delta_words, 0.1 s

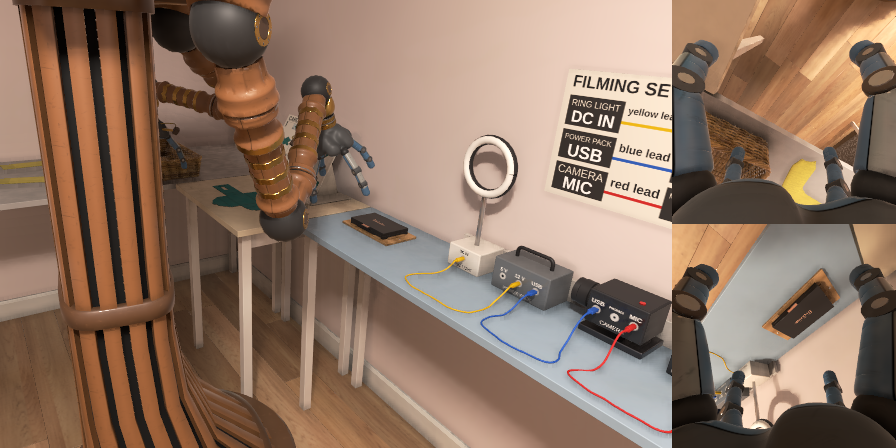R 41 409 1458, 31 93 22, 76 -38 53, 195, tips 0 -110 179, 110 0 179, 0 110 179, -110 0 179. L -648 493 1815, 0 100 0, 44 0 -90, 195, tips 0 110 179, 110 0 179, 0 -110 179, -110 0 179. Camera 599, 2 35 94, 100 -5 0

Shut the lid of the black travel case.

done
